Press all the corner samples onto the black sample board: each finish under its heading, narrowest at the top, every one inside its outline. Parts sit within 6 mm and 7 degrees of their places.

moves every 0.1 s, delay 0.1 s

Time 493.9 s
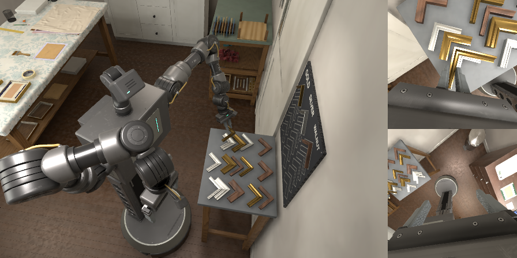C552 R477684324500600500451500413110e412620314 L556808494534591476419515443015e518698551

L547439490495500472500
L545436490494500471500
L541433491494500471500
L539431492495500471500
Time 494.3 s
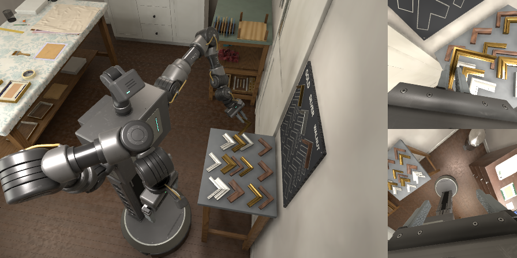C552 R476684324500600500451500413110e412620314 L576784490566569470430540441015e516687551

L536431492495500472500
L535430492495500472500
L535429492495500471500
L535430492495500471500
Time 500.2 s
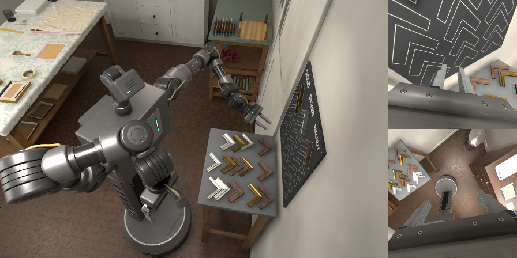C552 R476684324500600500451500413110e412620314 L597766459577541451437541434028e521713549

L460550468506503519500
L457548469506503518500e515532479
L456545470507503518500
L453543470507502517500
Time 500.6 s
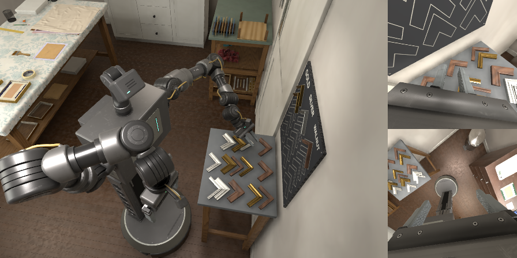C552 R477684324500600500451500413110e412620314 L581787446561563451425526440028e526726542

L451541470508501517500
L449539471509500517500
L447536471509499517500
L446534473510498516500
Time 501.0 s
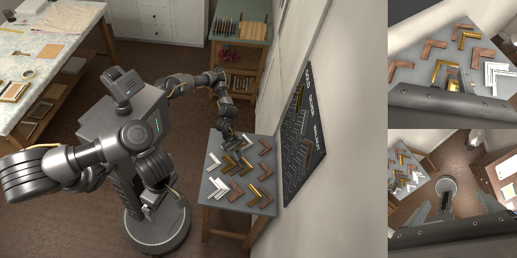C552 R476684324500600500451500413110e412620314 L560804434543580458419514443028e534741528

L444532474511497516500e530521426
L443530474511496516500e532507416
L445528477512495515500e530497413
L456526484509496511500e518495432
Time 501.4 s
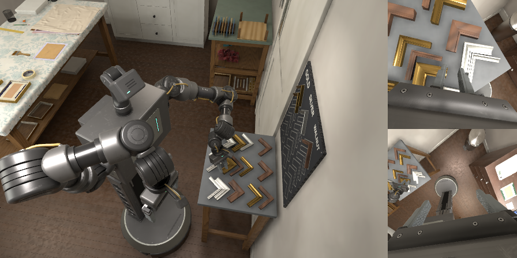C552 R477684324500600500451500413110e412620314 L537818422525592471419503441028e545750499

L469523490505498506500e508496456
L482515496e502499478
L493505500501500501500
hold
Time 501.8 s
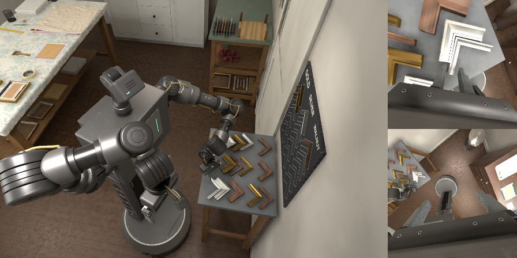C552 R476684324500600500451500413110e412620314 L524827417517596479421500438028e550749479

hold
hold
L500500499
L500501500
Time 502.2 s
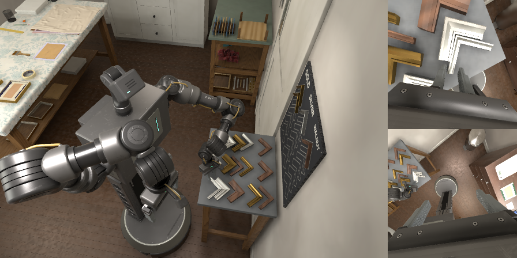C552 R477684324500600500451500413110e412620314 L523827417516597480421500438028e550749478

L500508501e499501503
L501515501e497505506
L501516500e496507507
L500511500500500500472
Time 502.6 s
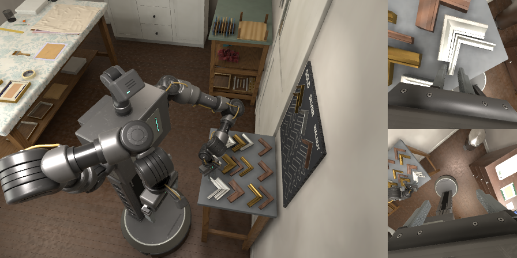C552 R476684324500600500451500413110e412620314 L524831417516597480421500438028e549750480

L500505500
hold
hold
hold
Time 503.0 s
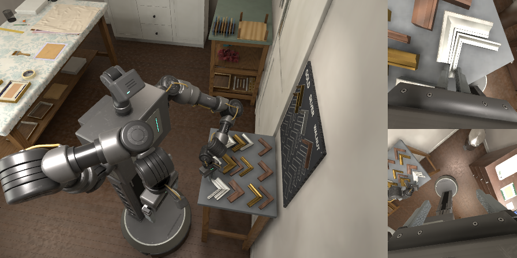C552 R477684324500600500451500413110e412620314 L524833417516597480421500438016e549751480

hold
L500497500
L500485500
L501473499498500500500e511480492
L511468498492501497500e509479517
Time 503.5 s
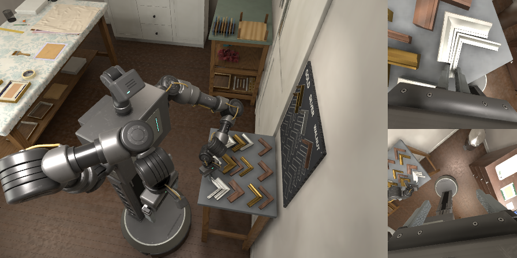C552 R477684324500600500451500413110e412620314 L524830417516597480421500438015e550750480

L525469497485501493500e499485551
L540467498482501490500e490488573
L552462500481500487500e483486576
L559458502483498485500
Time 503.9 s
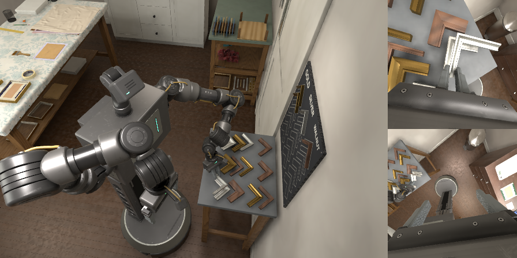C552 R476684324500600500451500413110e412620314 L533818416523590464420497440015e550743495

L559456503485496484500
L557454504488495483500
L555453507490495482500
L552452510492494482500
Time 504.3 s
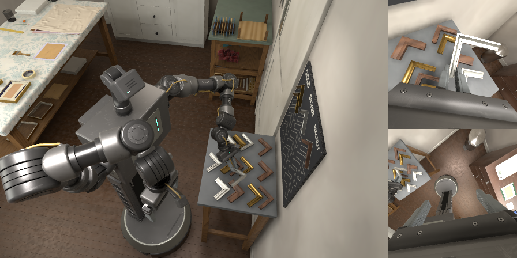C552 R477684324500600500451500413110e412620314 L556800418543574448423501436015e544736517

L552450513494493480500
L549448515496493479500
L546446517498493477500
L542445518500493475500e491499511
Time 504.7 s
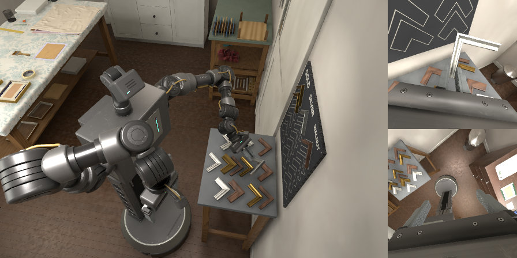C552 R477684324500600500451500413110e412620314 L577780423565555448431515430015e539732527

L540444520501492473500e492507506
L536445522503492473500
L532447524504493473500
L528449524506494473500
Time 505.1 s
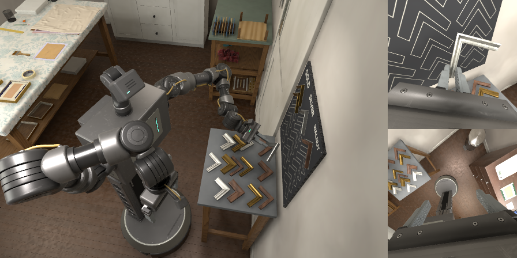C552 R476684324500600500451500413110e412620314 L593757431585529456447538424015e536733530

L525453524507494473500
L521456522508495472500
L519460519508496474500
L518468514507498480500
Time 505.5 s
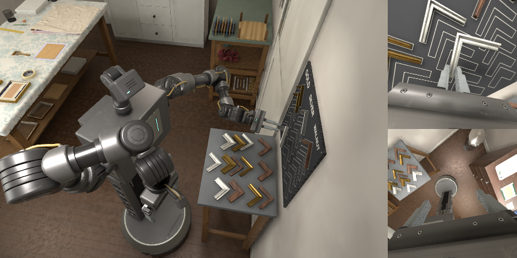C552 R477684324500600500451500413110e412620314 L604737441593498464472561426015e534736530

L518477509504499488500
L512487505502500494500
hold
hold
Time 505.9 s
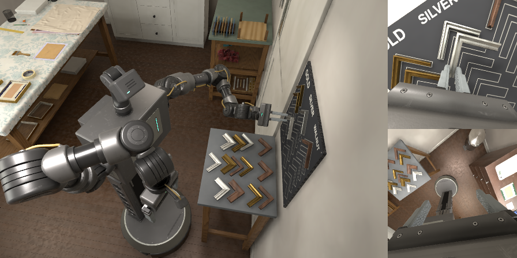C552 R477684324500600500451500413110e412620314 L611727445592482465487571430015e534734531

hold
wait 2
L500501499
hold
hold
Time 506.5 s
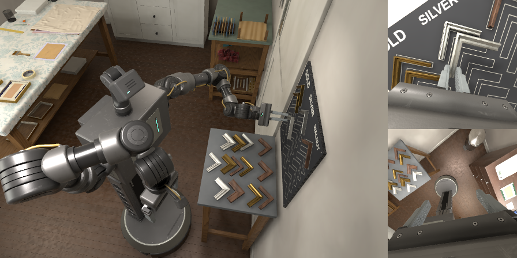C552 R477684324500600500451500413110e412620314 L611727445592482465487571430015e534734531

hold
L510499498500500500509
L520499495e507497493
L522499495e508496492
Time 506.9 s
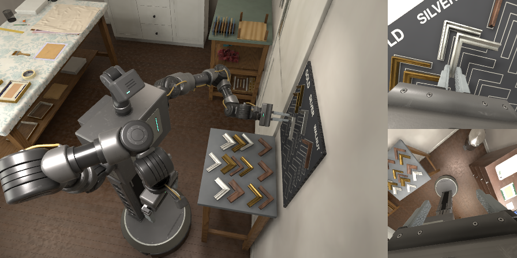C552 R476684324500600500451500413110e412620314 L613727444592482465487571430015e535734531

L519500496
L514500497
L510499498
L506499499
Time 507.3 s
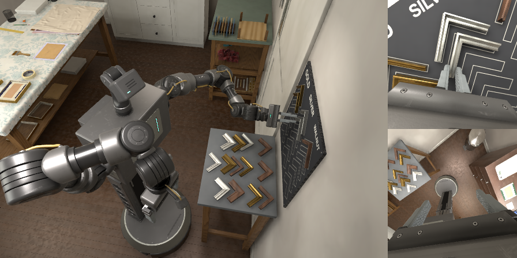C552 R477684324500600500451500413110e412620314 L621727443592482465487571430016e537733528

L504500500500500500509
hold
hold
L503500500
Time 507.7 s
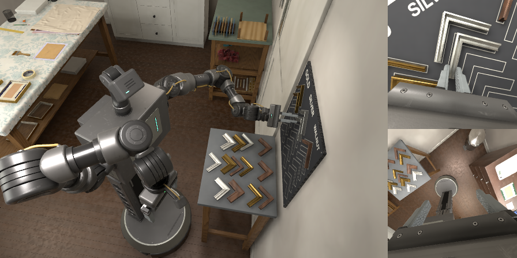C552 R476684324500600500451500413110e412620314 L621727443592482464487571431016e538733527

hold
hold
L500500500500500500510
L500500500500500499508
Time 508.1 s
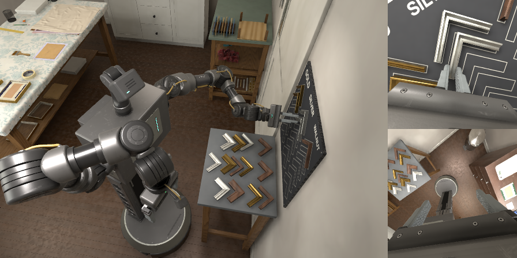C552 R476684324500600500451500413110e412620314 L622727443592482465487571430023e538733527

hold
L500500500500500500500
hold
hold
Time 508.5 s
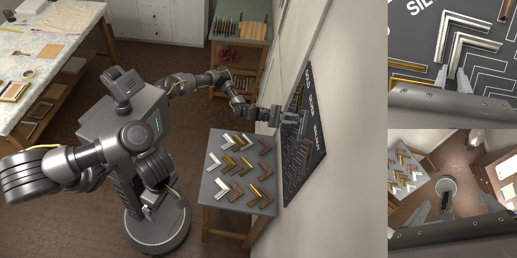C552 R477684324500600500451500413110e412620314 L622727443592481465488571430024e538734527

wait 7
L500499500
hold
hold
hold
L486500503
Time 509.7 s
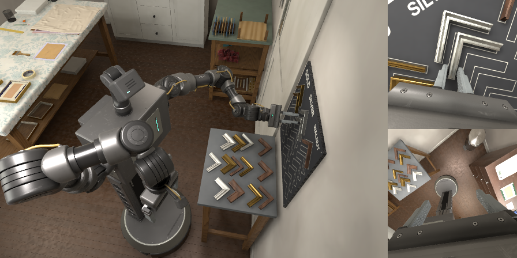C552 R477684324500600500451500413110e412620314 L622727443592481465488571430024e538734527

L473502505500500502503
L473511503502501509500
L481523499505503518506
L488541496507503524500
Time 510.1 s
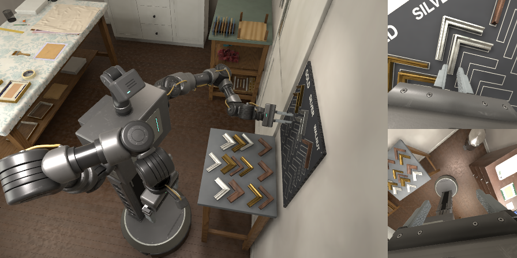C552 R477684324500600500451500413110e412620314 L614729444592487464483571431025e535732531

L490557494508503528500
L490569492508502529500
L488574493508502530500e508491495
L485576495508501530500e513497487
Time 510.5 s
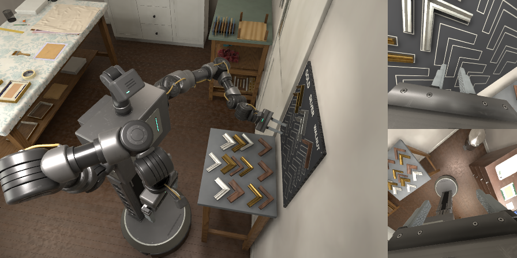C552 R476684324500600500451500413110e412620314 L610750441589524461456566439030e534725535

L482576497508500530503e516502480
L477576498508500531500
L473574499508499531500
L469572502508498531500
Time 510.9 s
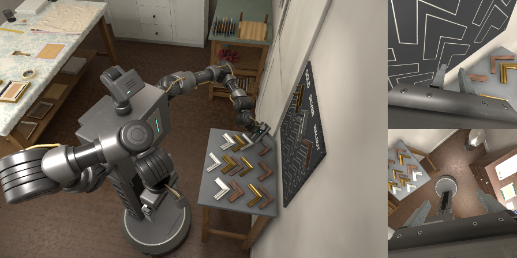C552 R476684324500600500451500413110e412620314 L603781439570561465431548446031e540726528

L465569504507497530500
L461567506506497530500
L461561508506496529500
L469552507504496525500
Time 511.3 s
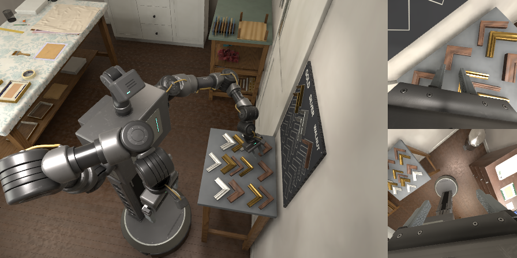C552 R477684324500600500451500413110e412620314 L589810441539588473418520446033e544734518

L480539505503497518500
L490522502501498509500
Le502500496
L500500500500500500500
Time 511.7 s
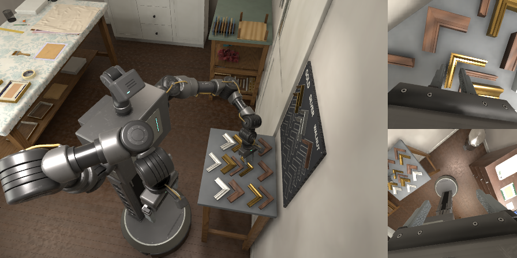C552 R477684324500600500451500413110e412620314 L580827443515596479418500443033e545740511

hold
hold
L500500500
hold
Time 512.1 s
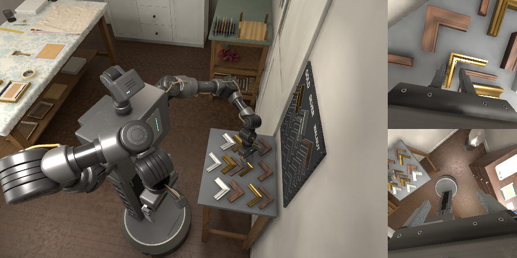C552 R476684324500600500451500413110e412620314 L580827443515597479418500443033e546739511

hold
L501500500
hold
hold
hold
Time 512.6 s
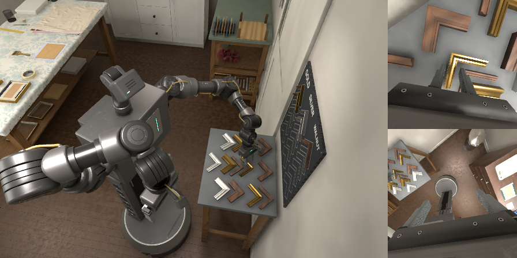C552 R476684324500600500451500413110e412620314 L580827443515597479418500443033e546739510

L500508500
L499516500
L499516500
L500511500500500501467
